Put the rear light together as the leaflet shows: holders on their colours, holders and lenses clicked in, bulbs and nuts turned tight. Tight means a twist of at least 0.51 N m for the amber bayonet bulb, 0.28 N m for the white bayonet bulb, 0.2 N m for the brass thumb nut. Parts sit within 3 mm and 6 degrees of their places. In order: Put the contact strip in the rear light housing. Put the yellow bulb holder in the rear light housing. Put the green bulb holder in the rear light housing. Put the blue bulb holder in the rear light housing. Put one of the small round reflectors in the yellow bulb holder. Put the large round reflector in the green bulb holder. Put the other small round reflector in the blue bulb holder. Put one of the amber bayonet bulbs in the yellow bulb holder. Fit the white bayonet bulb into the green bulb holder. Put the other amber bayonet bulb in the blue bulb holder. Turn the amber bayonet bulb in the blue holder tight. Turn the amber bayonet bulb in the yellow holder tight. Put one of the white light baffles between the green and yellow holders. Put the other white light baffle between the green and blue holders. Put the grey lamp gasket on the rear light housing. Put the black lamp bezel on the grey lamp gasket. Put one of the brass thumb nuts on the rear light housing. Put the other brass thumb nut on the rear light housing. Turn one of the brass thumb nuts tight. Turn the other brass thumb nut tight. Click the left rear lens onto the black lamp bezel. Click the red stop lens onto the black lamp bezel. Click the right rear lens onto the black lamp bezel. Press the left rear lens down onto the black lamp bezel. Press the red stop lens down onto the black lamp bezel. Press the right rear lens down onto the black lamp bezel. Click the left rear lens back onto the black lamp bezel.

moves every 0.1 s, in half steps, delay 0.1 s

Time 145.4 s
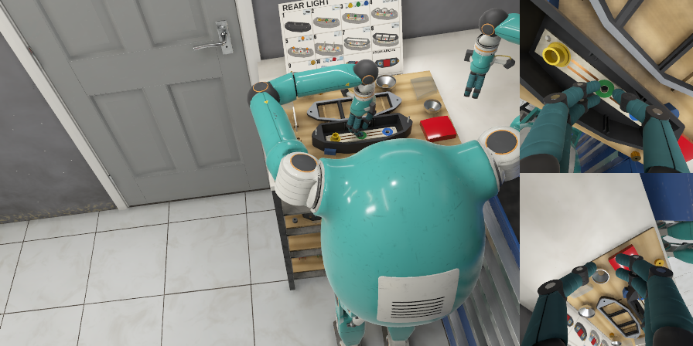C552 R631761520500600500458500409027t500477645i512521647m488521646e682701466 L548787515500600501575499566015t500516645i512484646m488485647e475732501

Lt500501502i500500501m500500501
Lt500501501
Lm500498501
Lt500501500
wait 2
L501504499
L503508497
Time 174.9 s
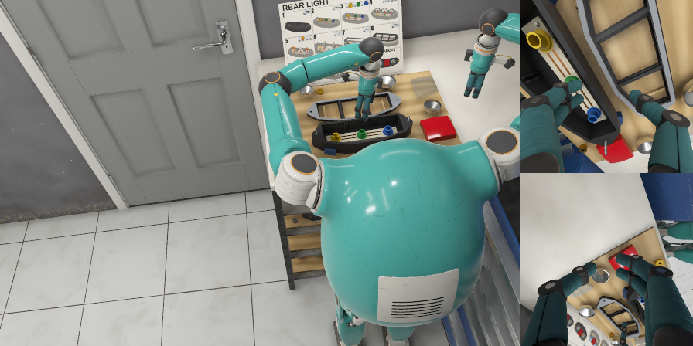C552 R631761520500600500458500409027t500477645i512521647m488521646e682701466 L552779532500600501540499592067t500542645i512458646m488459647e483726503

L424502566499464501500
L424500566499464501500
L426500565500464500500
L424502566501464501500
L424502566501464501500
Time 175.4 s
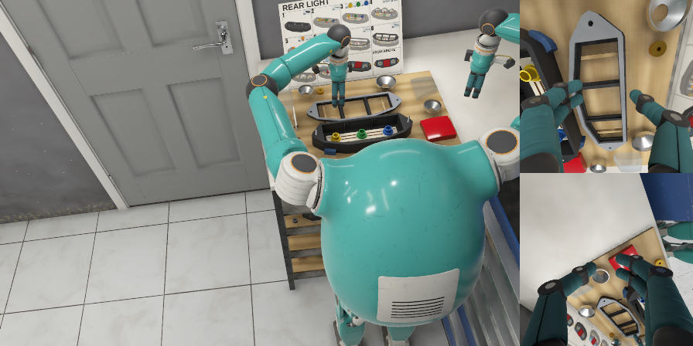C552 R631761520500600500458500409027t500477645i512521647m488521646e682701466 L531779550500600500506500600067t500543645i512458646m488458646e474726501

L426502565500464500500
L426500565500466500500
L434504559501468501500
L453518541501478501500
L475530523501488501500
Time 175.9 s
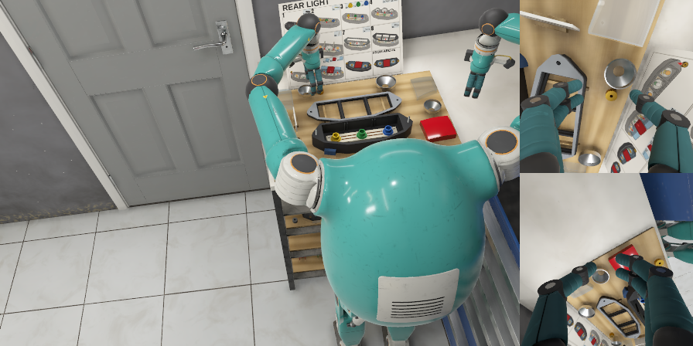C552 R631761520500600500458500409027t500477645i512521647m488521646e682701466 L510779567501600500473500596067t500543645i512458646m488458646e475726501

L490522510
L499508501
hold
hold
hold
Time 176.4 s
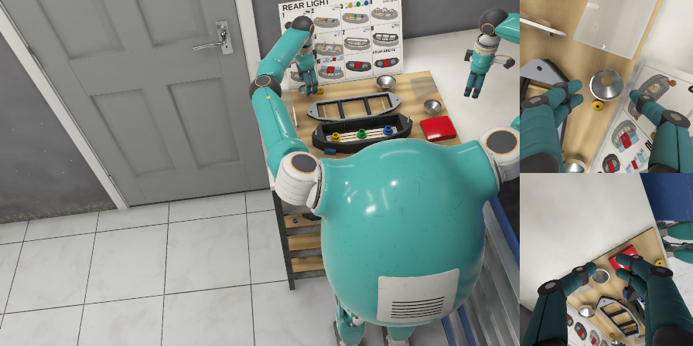C552 R631761520500600500458500409027t500477645i512521647m488521646e682701466 L507784570500600500468500595067t500543645i512458646m488458646e477728501

L499516501
L497530503
L497532503501498499500
L499524501
L499514499
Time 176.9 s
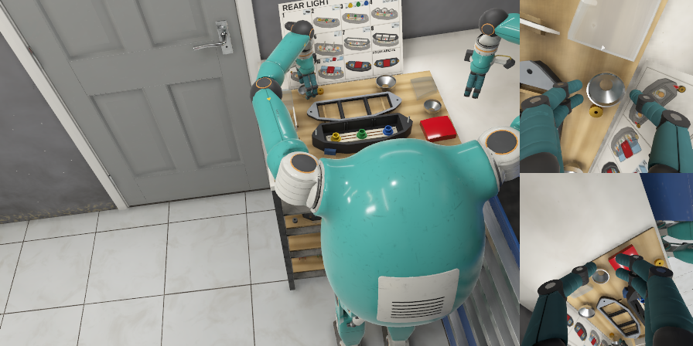C552 R631761520500600500458500409027t500477645i512521647m488521646e682701466 L506788571500600501467500594067t500543645i512458646m488458646e477730501

hold
hold
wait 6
L500498500
L500496500
L500496500
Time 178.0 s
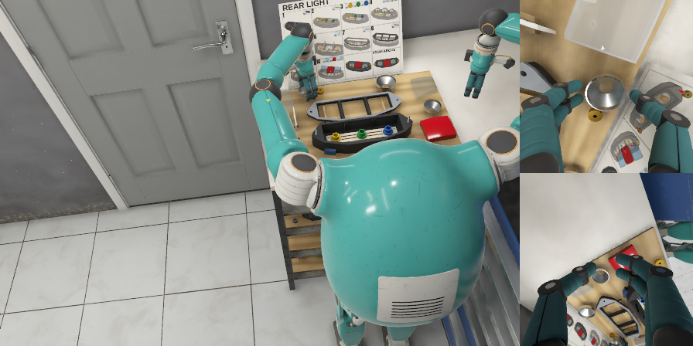C552 R631761520500600500458500409027t500477645i512521647m488521646e682701466 L506790570501600501467499594067t500543645i512458646m488458646e476731501

hold
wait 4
Lt500491500i500508500m500508500
Lt500496500i500503500m500503500
Lt500485498i500512499m500512499
Lt500495500i500505500m500505500
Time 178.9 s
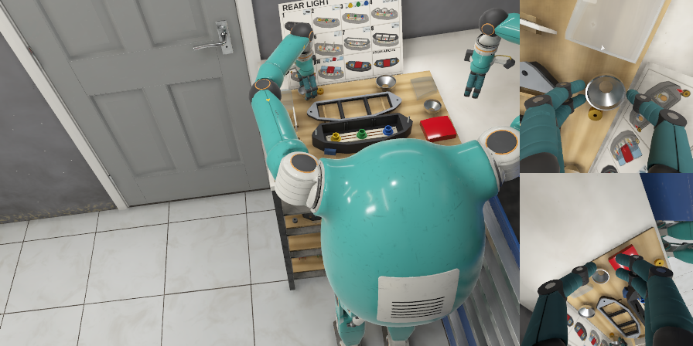C552 R631761520500600500458500409027t500477645i512521647m488521646e682701466 L506790570501600501467499594058t500537645i512462646m488463647e476731501

Lt500496500i500505500m500505500
Lt500494499i500506499m500504499
Lt500481495i500515497m500513497
Lt500471491i500522495m500520495
Lt500475492i500520495m500517496
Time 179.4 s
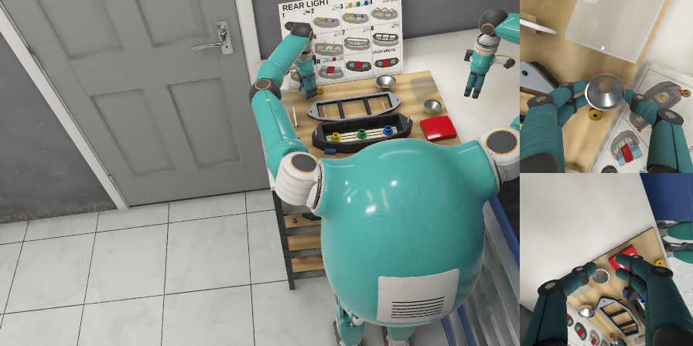C552 R631761520500600500458500409027t500477645i512521647m488521646e682701466 L506790570501600501467499594047t500532645i512466646m488468646e476731501

Lt500478493i500519496
Lt500481495i500516497m500515497
Lt500483496i500515498m500513498
Lt500485496m500512498
L500488500t500486497i500513498m500510499
L500468500t500487497
L501446499t500488497i500512497m500509498
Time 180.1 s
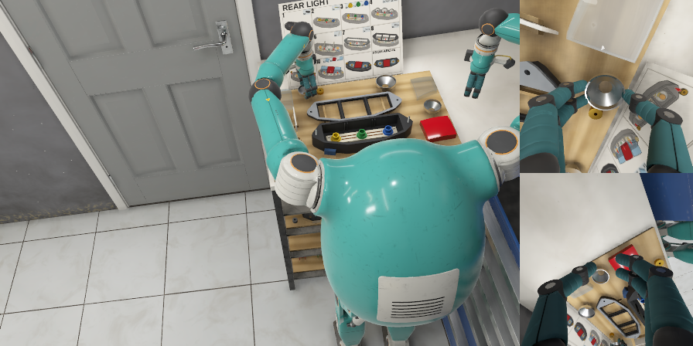C552 R631761520500600500458500409027t500477645i512521647m488521646e682701466 L506788570501600501467499594047t500531645i512466647m488468646e476730501

L503432494499498501500i500511498m500509498
L510438471499492501500t500488497
L522462436500484500500m500508499
L528484411500478500500
L532496401499474501500
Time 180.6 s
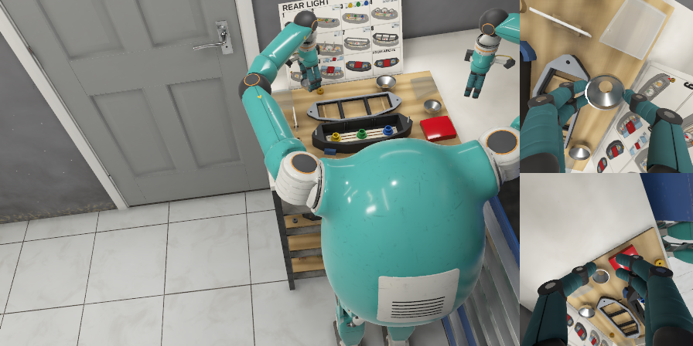C552 R631761520500600500458500409027t500477645i512521647m488521646e682701466 L510774561500600501459499591048t500532645i512466646m488468646e470723499

L536500397497474500500
L538500398497474500500
L538498398499472499500
L535500398499472499500
L535502398497474500500
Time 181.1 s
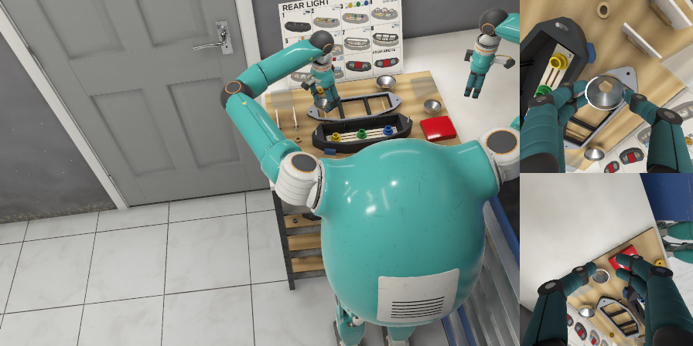C552 R631761520500600500458500409027t500477645i512521647m488521646e682701466 L520774533500600502438499578048t500532645i512466647m488468647e457723494

L536502400497474500500
L531512420497478500500
L518530451499488499500
L509532478499494499500
hold
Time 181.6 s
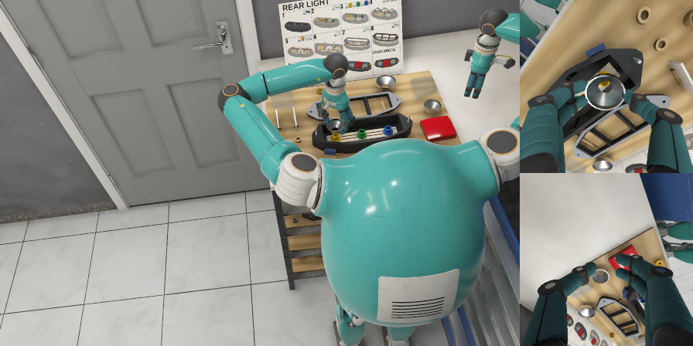C552 R631761520500600500458500409027t500477645i512521647m488521646e682701466 L527778513500600501425499566048t500532645i512466647m488468647e455724492

L500504500
L500500500
hold
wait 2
L501508501500500497500
L500514503503500494500
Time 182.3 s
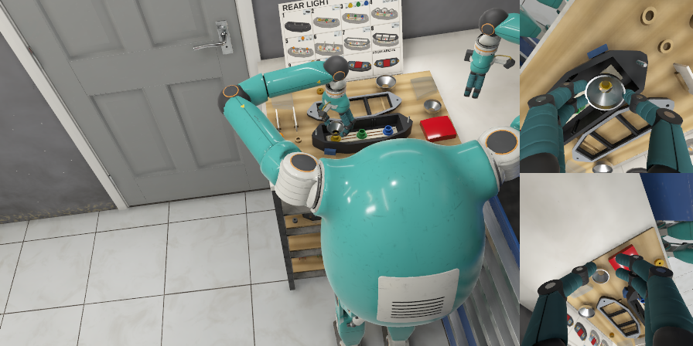C552 R631761520500600500458500409027t500477645i512521647m488521646e682701466 L527779513500600501424500565048t500532645i512466647m488468647e455725492

L499516501503500497500
L500516500
L500516500
L500516500
L500516500
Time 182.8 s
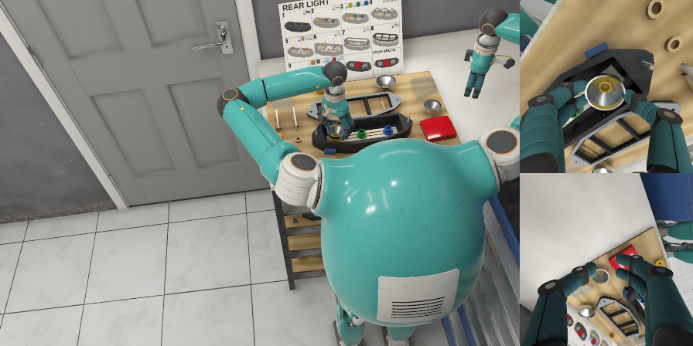C552 R631761520500600500458500409027t500477645i512521647m488521646e682701466 L527784513502600502424500565048t500532645i512466647m488468647e454728492

L500516500
L500510500
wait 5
Lt500494499i500505499m500504499
Lt500499500i500501500m500501500
Lt500501500i500499500m500498500
Lt500503500i500497500m500497500
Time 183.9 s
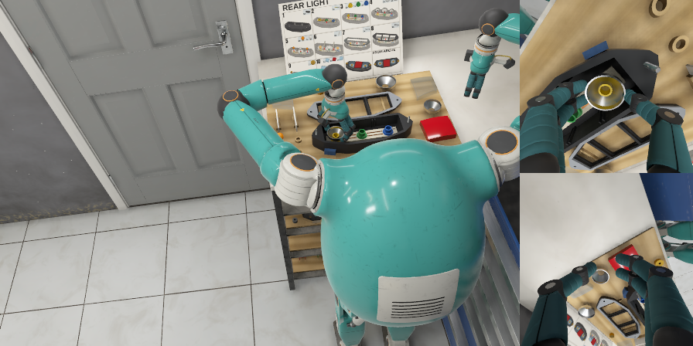C552 R631761520500600500458500409027t500477645i512521647m488521646e682701466 L527786513502600502424500565049t500533645i512465646m488468647e454730492

Lt500504500i500496500m500496500
Lt500503500
L500500500i500499500
Lt500502500i500501500
Lt500502500
Lt500503500
hold
hold
Lt500503500
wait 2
L499484501
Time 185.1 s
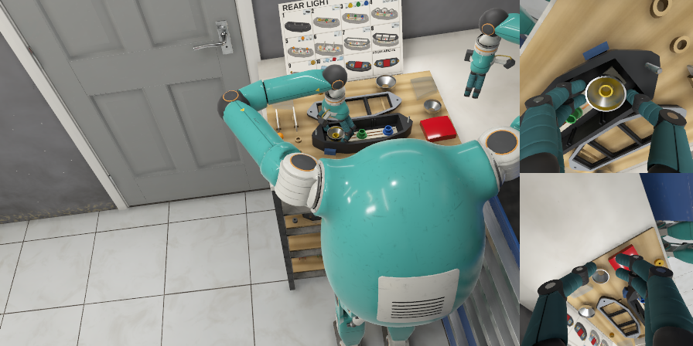C552 R631761520500600500458500409027t500477645i512521647m488521646e682701466 L527786513502600502424500565056t500536645i512463647m488464647e454730492

L499466501
L501458501
L500462500
L500478500
L500494500t500500501
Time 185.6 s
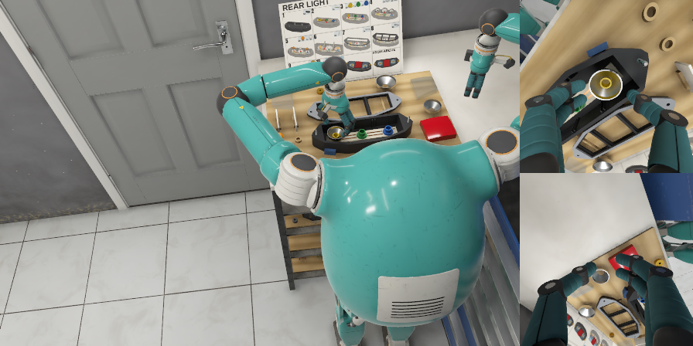C552 R631761520500600500458500409027t500477645i512521647m488521646e682701466 L527778513502600502424500565058t500538645i512463647m488464647e454726492

hold
hold
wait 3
R484506515500506500500t500492500i500509499m500509500 L479492499
R466514531500512500500t500483500i500518499m500518500 L456484497
R448520547500518500500t500476500i500524500m500525500 L432478497
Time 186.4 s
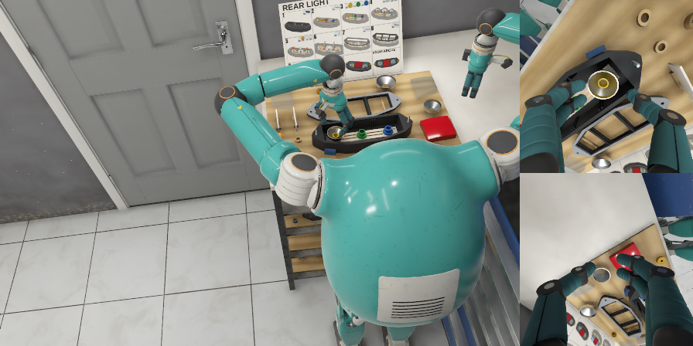C552 R629762522500600500456500410034t500473645i512525646m488525646e682701467 L524776513502600502424500565058t500538646i512463647m488464647e453725491

R437524559500524500500t500481500i500520500m500520500 L415472494
R431528565500526500500 L406468495499500501500
R427528566500526500500 L405466493
R426528568501528501500t500498500e430512569 L405468493
R426528568501528501500e424512563 L404468495499500501500
